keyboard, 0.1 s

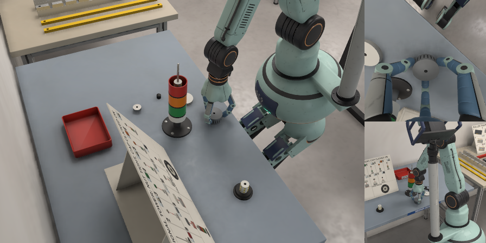R 127 907 862, 1 100 0, 53 0 -84, 52, tips 0 -33 147, 29 17 147, -30 17 147. Base. Camera 1712, 2 74 67, 100 -2 0

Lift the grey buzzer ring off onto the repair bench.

> r10 z13 thumb 0 -2 0 index 2 1 0 middle -2 1 0
